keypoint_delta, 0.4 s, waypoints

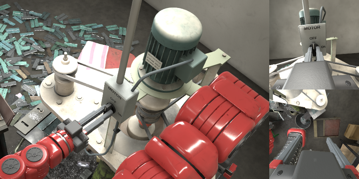R 228 658 326, 0 100 0, 80 0 -61, 80. L 60 828 587, 69 0 72, 72 0 -69, 11. Camera 1938, 13 77 63, 99 -17 0

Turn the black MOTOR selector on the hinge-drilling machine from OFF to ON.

R500500500500500500500500500 L501500500490510509507492492
